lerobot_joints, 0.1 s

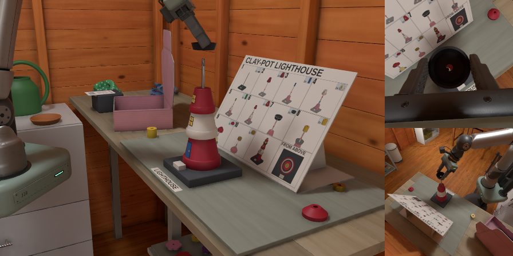R joints -78 12 -75 93 20 50 -17, 579 128 337, 56 14 -82, 25 -97 1, 57. Torso joints 449. Base. Camera 838 -708 392, -31 91 -29, 95 33 1
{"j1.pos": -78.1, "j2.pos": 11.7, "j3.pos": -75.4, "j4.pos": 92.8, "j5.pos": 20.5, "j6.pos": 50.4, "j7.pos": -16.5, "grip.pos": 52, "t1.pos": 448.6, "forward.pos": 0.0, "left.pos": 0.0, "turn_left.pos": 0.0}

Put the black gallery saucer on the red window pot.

{"j1.pos": -80.1, "j2.pos": 12.3, "j3.pos": -77.1, "j4.pos": 94.6, "j5.pos": 21.6, "j6.pos": 48.9, "j7.pos": -17.0, "grip.pos": 43, "t1.pos": 448.5, "forward.pos": -0.1, "left.pos": 0.0, "turn_left.pos": 0.0}
